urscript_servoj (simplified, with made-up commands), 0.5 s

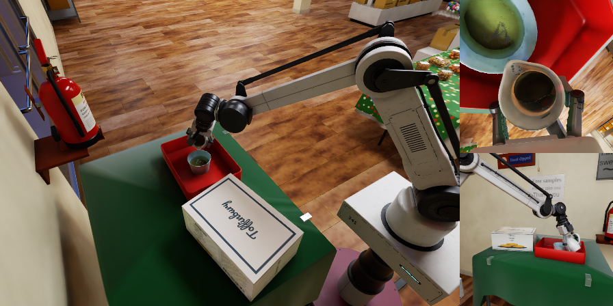R joints 50 40 121 -17 70 -91, 507 -678 1013, 0 -44 -90, 70 -64 32, 73. Torso joints 331. Camera 807 94 1710, -37 -63 -68, -86 50 0
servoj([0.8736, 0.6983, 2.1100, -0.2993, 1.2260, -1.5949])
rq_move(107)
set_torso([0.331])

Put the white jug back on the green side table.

servoj([0.9801, 0.7470, 1.9762, 0.1074, 1.4065, -1.7243])
rq_move(140)
